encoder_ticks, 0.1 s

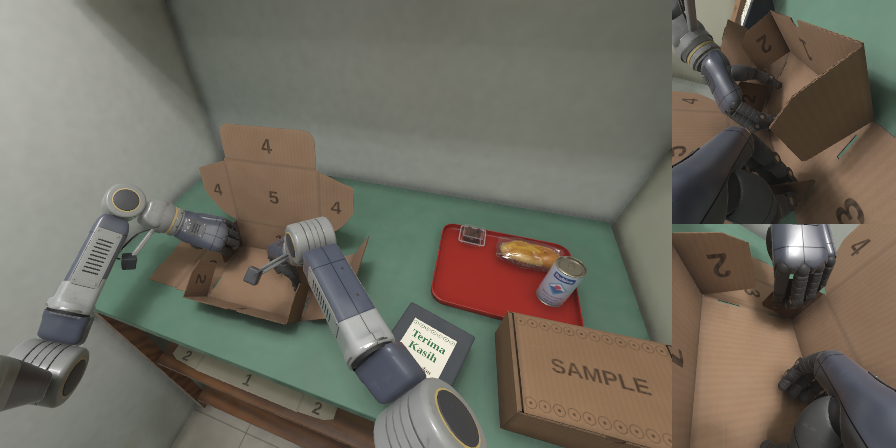R joints -9 58 -59 58 56 -59 -14, 512 178 836, 0 0 -100, 37 93 0, 55, tips 15 10 124, 22 81 125, 4 81 125, -12 82 122, -27 84 109. L joints 67 36 -46 89 66 -89 -95, 495 340 861, 45 11 -89, -22 98 0, 0, tips 14 -37 124, 22 -48 125, 4 -49 125, -13 -49 122, -28 -50 109. Torso joints 547. Base. Camera 216 -168 1411, 60 41 -69, 51 -86 -6
1947,2710,1376,2711,2680,1376,1886,55,15,10,124,22,81,125,4,81,125,-12,82,122,-27,84,109,2815,2456,1526,3065,2793,1040,971,0,14,-37,124,22,-48,125,4,-49,125,-13,-49,122,-28,-50,109,547,0,0,2048

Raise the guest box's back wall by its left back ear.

1947,2699,1372,2699,2677,1387,1878,52,15,14,125,21,80,125,4,81,126,-12,83,122,-27,84,109,2812,2460,1524,3050,2793,1034,974,0,20,-53,118,20,-42,121,4,-45,123,-12,-45,121,-28,-49,109,546,0,0,2048
